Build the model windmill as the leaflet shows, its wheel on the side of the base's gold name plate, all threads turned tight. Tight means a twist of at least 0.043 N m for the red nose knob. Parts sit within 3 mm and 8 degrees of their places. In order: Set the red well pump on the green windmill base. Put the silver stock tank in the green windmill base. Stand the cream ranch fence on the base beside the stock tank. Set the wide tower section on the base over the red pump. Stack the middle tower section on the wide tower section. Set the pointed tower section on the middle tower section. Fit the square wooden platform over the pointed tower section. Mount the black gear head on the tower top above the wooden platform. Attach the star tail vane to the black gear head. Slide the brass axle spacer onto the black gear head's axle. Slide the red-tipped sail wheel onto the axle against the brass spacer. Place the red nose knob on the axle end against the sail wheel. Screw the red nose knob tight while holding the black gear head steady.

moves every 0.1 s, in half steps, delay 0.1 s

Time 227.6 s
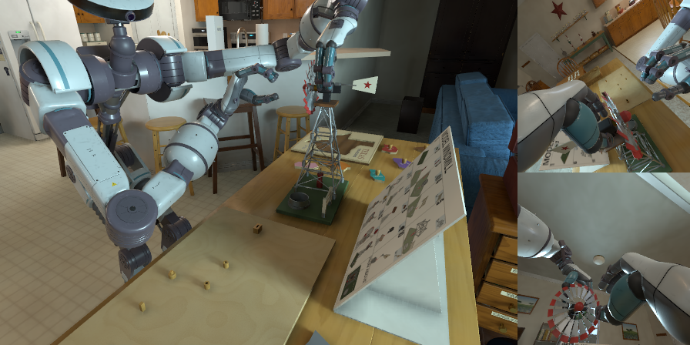C525 R510541476591500458489403477038t521529653i534587654m510587655e421605404 L548534466498600494542506590038t521472653i530413655m506413655e530528587

L522452551493500503500
L537468580487500506500e483506556
L547482597486500508500e477508571
L549486601486500508500
L540488585488500507500
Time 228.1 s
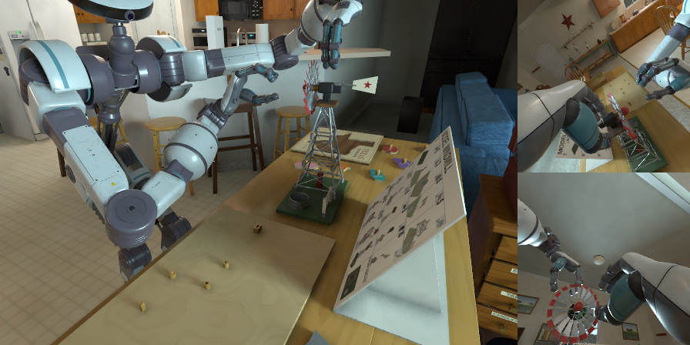C525 R510541476591500458489403477038t521529653i534587654m510587655e421605404 L555523481494599485541516590038t521472653i530413655m506412655e526527597

L529490561491500504500
L518494536495500502500
hold
hold
L499500498
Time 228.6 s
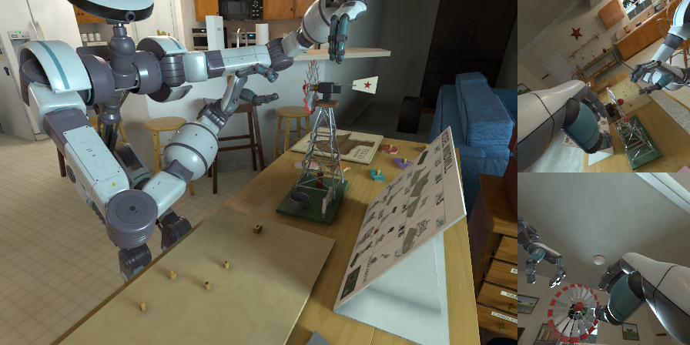C525 R510541476591500458489403477038t521529653i534587654m510587655e421605404 L561521495491597477541525588038t521472653i530413655m506412655e523530606

L500500500
hold
hold
hold
hold
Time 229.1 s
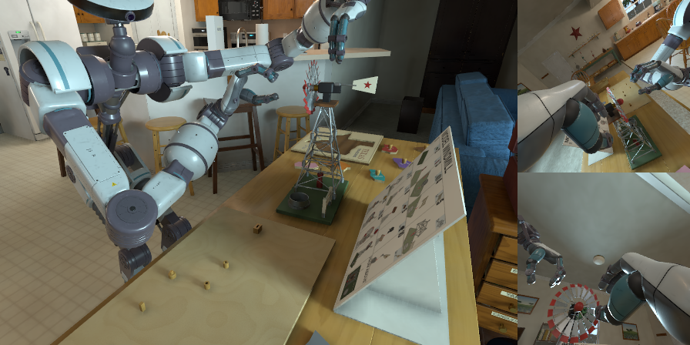C525 R510541476591500458489403477038t521529653i534587654m510587655e421605404 L561521495491597478541524588038t521472653i530413655m506412655e523530606

hold
hold
hold
hold
hold
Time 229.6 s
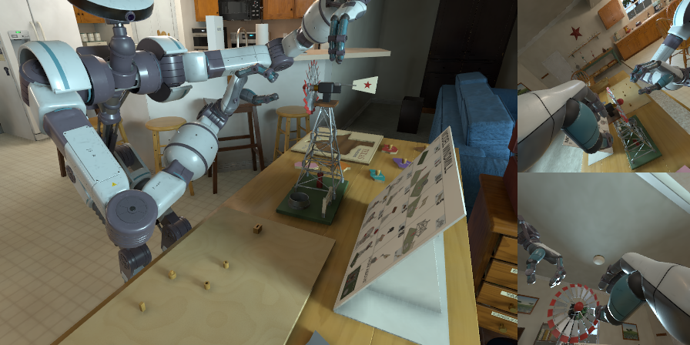C525 R510541476591500458489403477038t521529653i534587654m510587655e421605404 L561521495491597478541524588038t521472653i530413655m506412655e523530606

done
